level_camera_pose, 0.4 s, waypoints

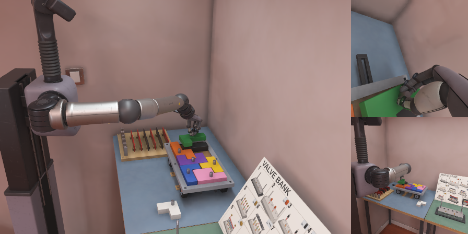R 83 738 1405, -3 100 -5, 74 6 67, 6, tips 12 30 105, 20 48 105, 6 50 105, -8 36 47. Base. Camera 873, 0 42 91, 100 -1 0
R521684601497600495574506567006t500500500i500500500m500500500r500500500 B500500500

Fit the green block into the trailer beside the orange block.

R520685602499600498577502563000t503514495i499494498m500493497
